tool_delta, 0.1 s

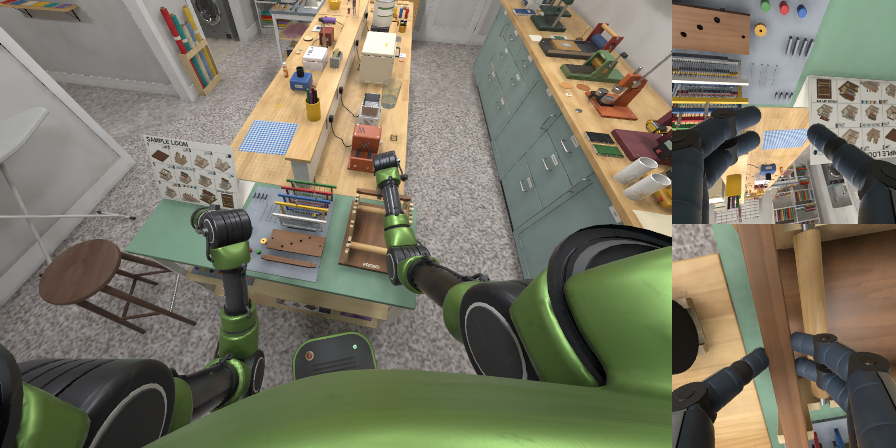R 204 756 614, 9 99 -6, -28 -3 -96, 15, tips 0 -19 144, 12 12 146, -12 14 146. L -325 572 365, -14 82 56, -98 -19 5, 38, tips 0 28 146, 12 -27 147, -12 -27 147. Base. Camera 899, 0 85 52, 100 0 0

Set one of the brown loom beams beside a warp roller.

R498500515500500501485t500526488i500473485m500475487 L500500500500500500501t500500500i500500500m500499500 B500500500
